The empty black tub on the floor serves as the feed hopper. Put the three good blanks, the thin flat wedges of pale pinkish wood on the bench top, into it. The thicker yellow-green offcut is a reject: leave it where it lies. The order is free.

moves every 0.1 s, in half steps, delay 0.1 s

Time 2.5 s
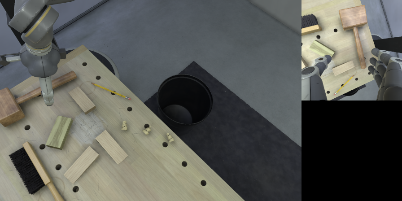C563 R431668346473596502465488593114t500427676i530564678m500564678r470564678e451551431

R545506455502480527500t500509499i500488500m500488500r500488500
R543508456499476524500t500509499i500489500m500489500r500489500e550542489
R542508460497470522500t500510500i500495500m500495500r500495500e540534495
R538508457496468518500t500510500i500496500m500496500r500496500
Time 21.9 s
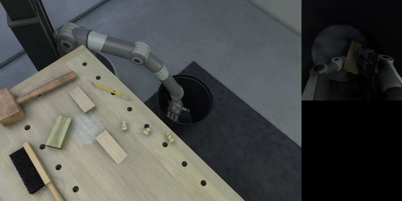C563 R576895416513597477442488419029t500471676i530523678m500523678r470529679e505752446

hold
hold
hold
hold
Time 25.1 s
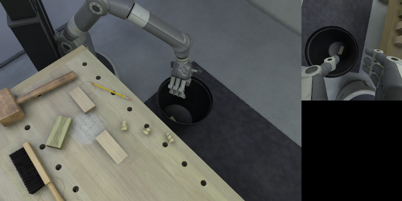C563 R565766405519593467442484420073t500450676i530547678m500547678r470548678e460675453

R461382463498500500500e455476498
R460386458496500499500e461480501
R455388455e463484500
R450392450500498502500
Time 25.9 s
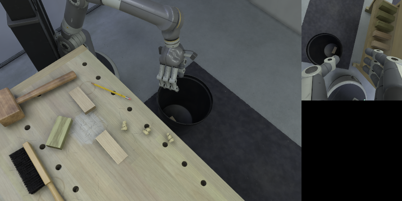C563 R544716384522591465445482419073t500450676i530547678m500547678r470548678e442666453

R430418431497492497500
R426422430495492497500
R421430425491492494500
R419440422488492491500
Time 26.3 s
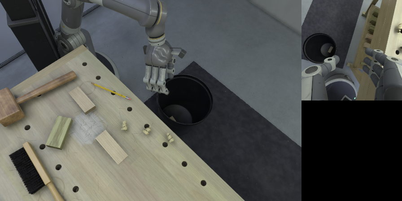C563 R529697369526590465450481416073t500450676i530547678m500547678r470548678e437665450

R414446419486492491500
R412454419488492491500
R408462416488492491500
R409470414488492491500
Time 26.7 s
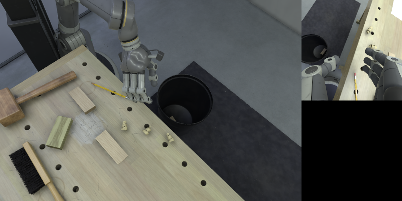C563 R511685350535584459454477414073t500450676i530547678m500547678r470548678e429663450

R407480411488492491500
R407488411490494492500
R409494414492496492500
R414500417493496494500
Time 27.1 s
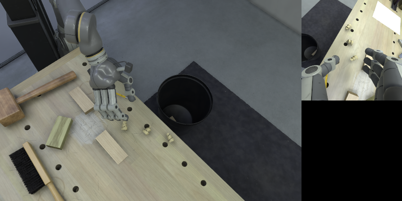C563 R491680330543578455458473413073t500450676i530547678m500547678r470548678e425664445

R431504433e485512458
R453506454498500498500e487510468
R476502478
hold
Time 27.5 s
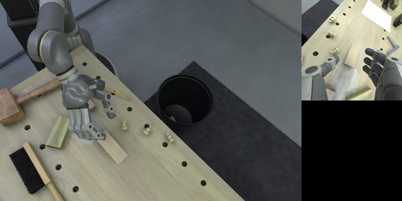C563 R476680315546576454459472413073t500450676i530547678m500547678r470548678e422666436

hold
hold
R510522490t500504500i500496500m500496500r500496500
R519546480t500506500i500495500m500495500r500495500
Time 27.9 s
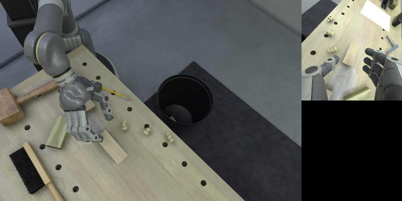C563 R475680314546575453459472413073t500450676i530547678m500547678r470548678e422666435

R519562478i500497500m500497500r500497499
R513562487t500503500i500497500m500497500r500497500
R506552493t500505500i500495500m500495500r500495500
R502536498t500505500
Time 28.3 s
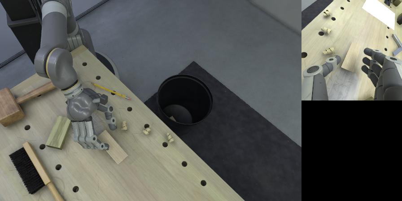C563 R479692310546575453459472413065t500455676i530543678m500543678r470543678e423667435

R500516502t500505500i500495500m500495500r500495500
Rt500506499
R497508495500500502500t500513497i500493499m500493499r500493499
Rt500516497i500492499m500492499r500491499
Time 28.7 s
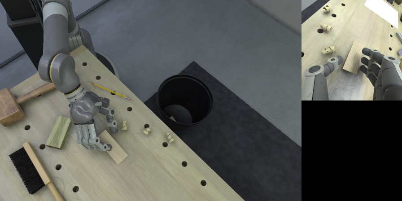C563 R480696311547575454459472413054t500461675i530538678m500538678r470538678e423666436

Rt500501501i500497500m500497500r500497500
Rt500501502i500492501m500492501r500492501
Rt500500502i500497501m500497501r500491501
Rt500502501i500496500m500496500r500495500
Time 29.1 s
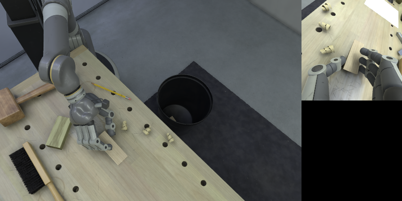C563 R479697310546575453459472413038t500470674i530531678m500531678r470532678e423666436

Rt500498501i500495500m500495500r500499499
Rt500506498i500496499m500496499r500495498
Rt500514495i500493498m500493498r500490497
Rt500520493i500492497m500492497r500487497
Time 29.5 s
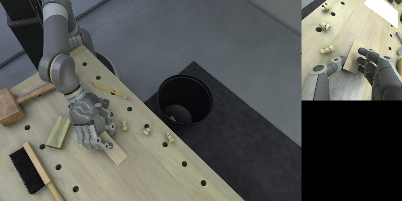C563 R479697310546575453459471413031t500471675i530525678m500525678r470530678e423666436

R502500500t500516495
R500488500i500495499m500495499r500483496
R500470500t500510497i500498500r500483496
R500450500t500504499i500502501m500501501r500487497
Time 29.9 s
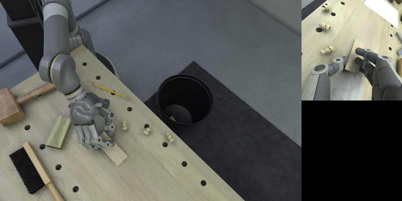C563 R479696310546575453459471413018t500477674i530518675m500518675r470533679e423666436

R500438500t500503500i500504502m500503502
R500442500m500503501r500488497
R500454500r500488497
R500474500t500506498i500499500m500499500r500487497
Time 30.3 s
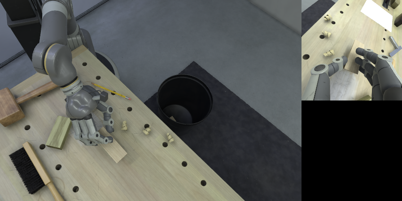C563 R479684310546575453459472413021t500475675i530520677m500520677r470532679e424668432

Rt500505499i500499500m500500501r500488498
Rr500489498
Rt500504499i500501500m500501500
R503500505t500503499i500502500m500502500r500491498
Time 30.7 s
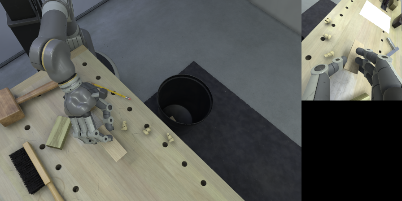C563 R479681310546575453459472413023t500474675i530520677m500520677r470531679e425669430

R522500521t500502499
R544500543500498500500r500492498
R565500566500492500500t500503499r500491498
R580502582500486500500t500506499r500491498
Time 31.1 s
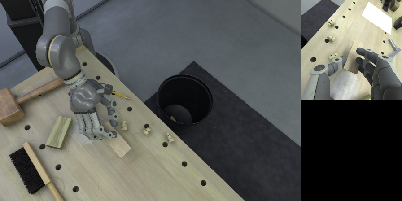C563 R484681315547575454459472413026t500473676i530522677m500522677r470530679e425667434

R588504590500480502500t500506498m500499500
R589508588500474502500
R587514587502470500500r500491498
R587518587502470500500t500506498i500499500
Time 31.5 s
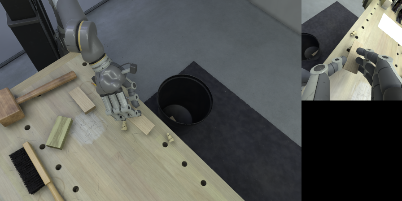C563 R502682334552575460473471408025t500473676i530522677m500521677r470530679e425664445

R587520587502470500500t500505499
R587524587502470500500i500500501m500501500
R586532583500470500500
R586538583500470500500t500505499i500501500r500492498
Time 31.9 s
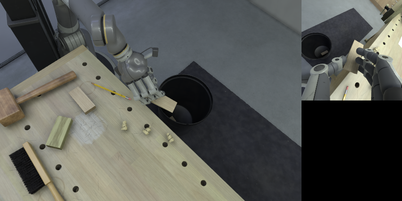C563 R522687354559576474495472404025t500473676i530521677m500521677r470530679e426663450

R582546580502470502500t500504499
R580552580502470500500t500503499i500501500m500501500r500493498
R579562577500468500500
R574568572500470500500e515506487
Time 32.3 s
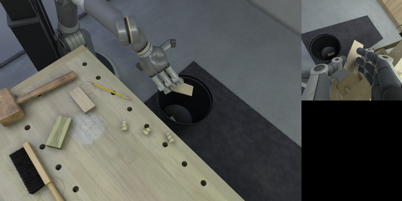C563 R540698374563577489517472405027t500472676i530522677m500522677r470530679e429663451

R569578567500470500500t500504499
R564584562500472498500t500506499m500499500r500492498
R560592561500476498500t500507498i500499500
R555598556500480500500m500498500r500491498
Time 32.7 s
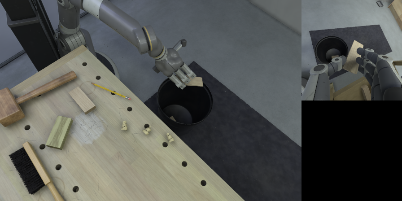C563 R556715390564577503538472412027t500472676i530523678m500523677r470529679e433665448

R551604548500486502500t500507498
R545610545r500492498
R540612540499498506500t500506498
R535612537500500510500m500501500
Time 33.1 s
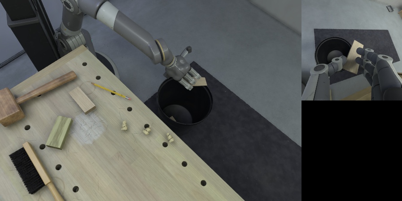C563 R567738402562577510548472417025t500473676i530522678m500521677r470530679e440667445

R534616532499500512500t500505499r500492498
R529618527497500514500
R525620524496502516500t500504499
R523620524496502516500e563540485
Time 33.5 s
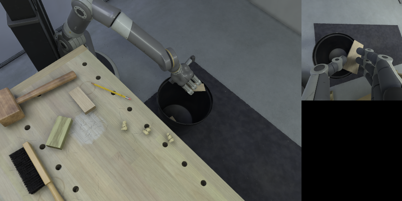C563 R574764409555583509551476418026t500473676i530522678m500522677r470530679e452673442

R522622519496500516500i500501500
R519622517498500516500
R517624516498500518500r500493498
R513624513496500518500
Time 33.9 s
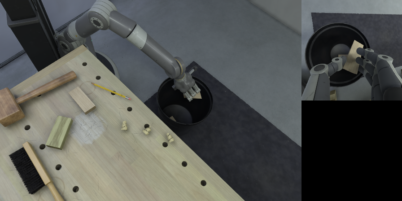C563 R579792414544590508554481418026t500473676i530522678m500522677r470530679e467683439

R511624513496500516500
R510624510497500514500
R510626508497500512500t500505498i500499500r500492498
R509626506498500510500
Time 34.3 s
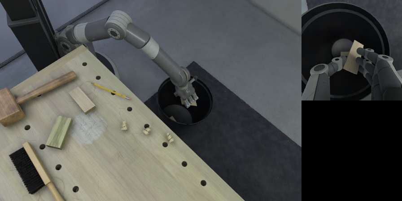C563 R581820416532595506556486418026t500473676i530523678m500522677r470530679e483698439

R505624505498502508500
R503624505t500506499r500491498
R503624503498500502500m500499500
R504626501
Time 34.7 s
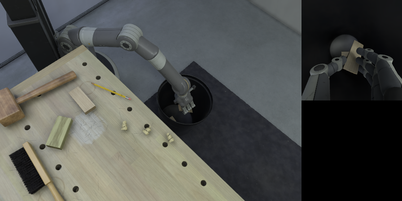C563 R583848418525597505556489418026t500473676i530522678m500522677r470530679e494717439

R502626502t500506498r500492498
R500624500t500505498
R500616500m500501500
R500604498t500504499i500501500r500493498
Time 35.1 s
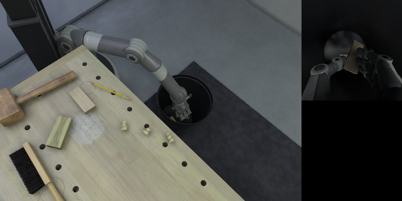C563 R583877418524597504557489418025t500473676i530522678m500521677r470530679e501739437

R500582498
R500558498r500492498
R500528498t500505499
R500508500
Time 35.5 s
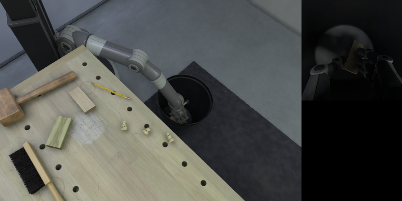C563 R583896418525597504557489418026t500473676i530522678m500522677r470530679e502756436

Rt500504499
Rt500503499i500501500m500501500r500493499
hold
hold
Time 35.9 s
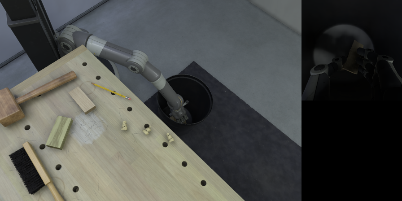C563 R583897418525597504556489418027t500472676i530523678m500522677r470530679e502757436

R500500500t500502499r500497499
R500502500t500501500i500499500m500499500r500500499
Rt500499500i500501500m500501500r500502500
R500502500t500497500i500503500m500503500r500503500
Rt500496500i500505500m500505500r500504500
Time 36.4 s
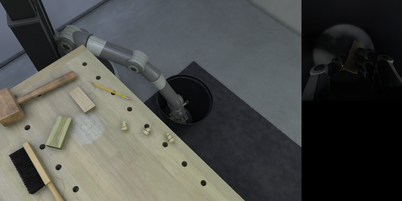C563 R583898418525597504556489418028t500472676i530523678m500523677r470532679e502757436

R500498500t500492500i500510500m500510500r500507499
R500476500t500485500i500517500m500517500r500513499
R500450500t500482499i500519500m500520500r500514499
R500422498r500509499
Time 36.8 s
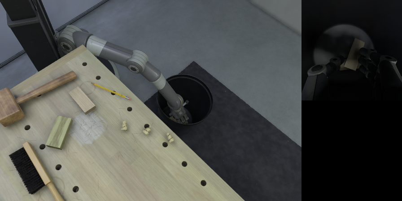C563 R583896418525597504556488418046t500464676i530533678m500533678r470539679e502755436

R500404500t500492500r500504500
R500388500
R500378500e479402503
R498374500m500501501
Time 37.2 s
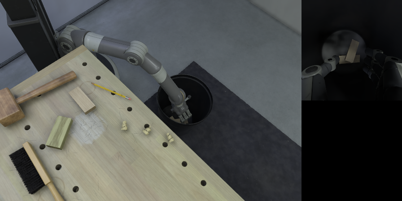C563 R583875418526596504556488418073t500451676i530546678m500547677r470548678e500737437

R496374499
R494374499502500500500
R492372498502500498500
R490374498501500494500
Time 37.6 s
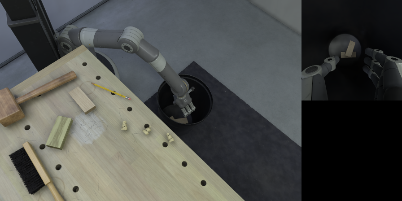C563 R582847418527596504556488418075t500450676i530547678m500548678r470548678e493715439

R486376497502500492500
R483376494503500488500
R483376494503498486500
R479376493504500484500
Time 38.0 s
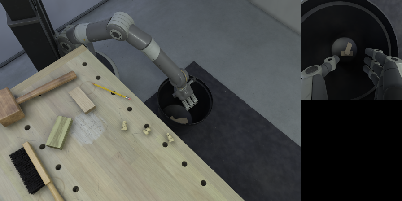C563 R579819417534594505555485418075t500450676i530547678m500548678r470548678e481696440

R477378495504500484500
R473378492504500484500
R472378489504500484500
R468380489504498484500
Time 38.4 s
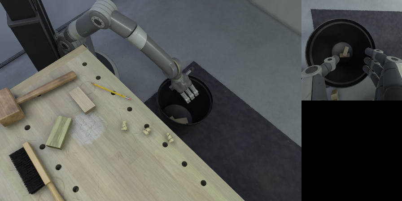C563 R574792415545589507553479418075t500450676i530547678m500548678r470548678e463680440

R463382490504498484500
R460382485504500484500
R456384484504500484500
R455386484503500486500
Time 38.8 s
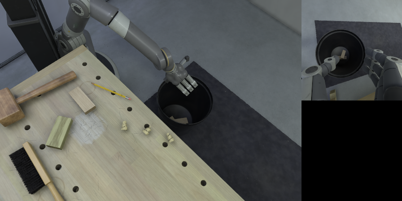C563 R567765412556582508550474417075t500450676i530547678m500548678r470548678e445669445

R451388481502500490500
R445390479501502494500
R442392477503504497500
R436394475502512498500
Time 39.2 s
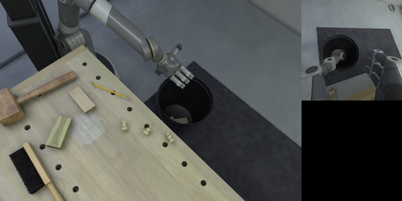C563 R556740408563577509547471416075t500450676i530547678m500548678r470548678e430663453

R432400472500520500500
R429402472500528500500
R424406466502532500500
R418412463502534502500
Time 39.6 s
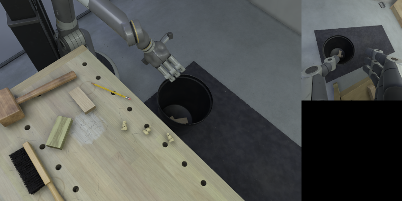C563 R541717402565576500534471411075t500450676i530547678m500548678r470548678e418660463

R415418460502536502500
R411424457502536502500e474500543
R408430453500536502500
R405440448501536504500
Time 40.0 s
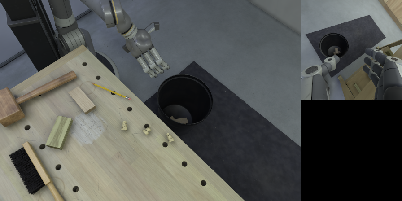C563 R522698393562576484510472404075t500450676i530547678m500548678r470548678e410660474

R404444445501536504500
R401452439502536502500
R400460436502536502500
R399470430501536504500
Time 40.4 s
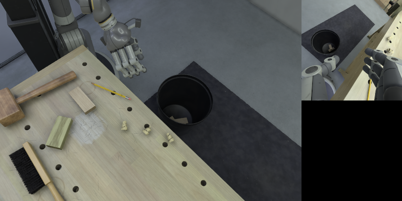C563 R501686381555577469484473405075t500450676i530547678m500548678r470548678e407660479

R399476430501536504500
R402482427502536502500
R403490423502532502500
R407498420502524502500
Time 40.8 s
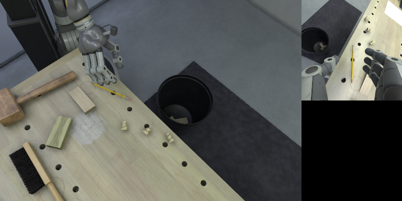C563 R478680365543579456460474412075t500450676i530547678m500548678r470548678e407660478

R415502423500518502500
R436504440500510502500
R456504457
R477504476500502500500
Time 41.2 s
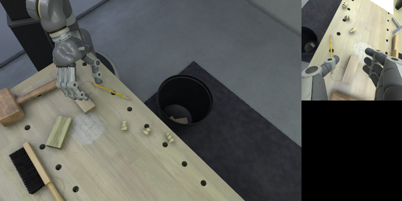C563 R460680349536580452448474418075t500450676i530547678m500548678r470548678e409660471

hold
hold
hold
R507522489t500504500i500496501m500496500r500496500
